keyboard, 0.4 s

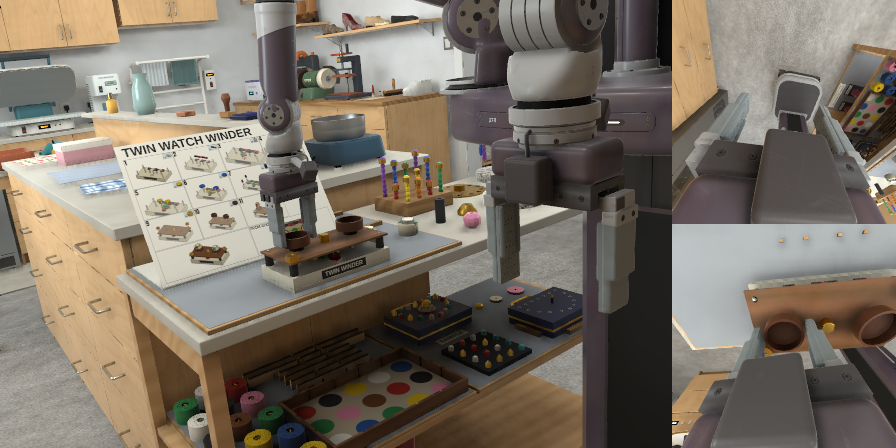R -108 306 1072, 0 100 0, 75 0 66, 59. L 171 205 498, 0 100 0, -60 0 80, 94. Base. Camera 401, -3 26 96, 99 10 0

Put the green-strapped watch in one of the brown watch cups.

R> d12 r28 w13 x5 L> a1
